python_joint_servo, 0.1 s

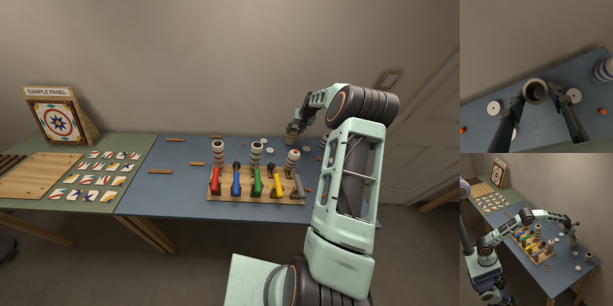R joints 10 52 7 67 -4 35 -4, 782 -67 124, 45 0 -89, 0 -100 0, 52. Torso joints 397. Base. Camera -1 152 675, 68 14 -72, 21 -98 0
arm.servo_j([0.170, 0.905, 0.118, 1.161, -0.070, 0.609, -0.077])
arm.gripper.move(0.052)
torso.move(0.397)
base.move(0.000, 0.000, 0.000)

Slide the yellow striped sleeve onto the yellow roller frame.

arm.servo_j([0.222, 0.801, 0.186, 1.239, -0.059, 0.650, -0.179])
arm.gripper.move(0.049)
